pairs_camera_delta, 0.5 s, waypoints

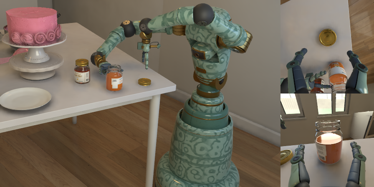R -128 -97 1642, 44 40 -80, -90 15 -42, 83, tips 0 -50 97, 0 49 97. L 21 -133 1662, -5 91 42, 17 42 -89, 76, tips 0 44 96, 0 -43 97. Camera 1438, 5 -90 -42

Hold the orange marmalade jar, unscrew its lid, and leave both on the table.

R: position x=-3 y=-4 z=+5 rotation rx=+0.0 ry=-0.1 rz=+0.0 thumb thumb_x=+0 thumb_y=+0 thumb_z=+0 index index_x=+0 index_y=+0 index_z=+0 | L: position x=+0 y=-4 z=-3 rotation rx=+0.0 ry=+0.0 rz=-0.1 grip=+1 thumb thumb_x=+0 thumb_y=+0 thumb_z=+0 index index_x=+0 index_y=-1 index_z=+0
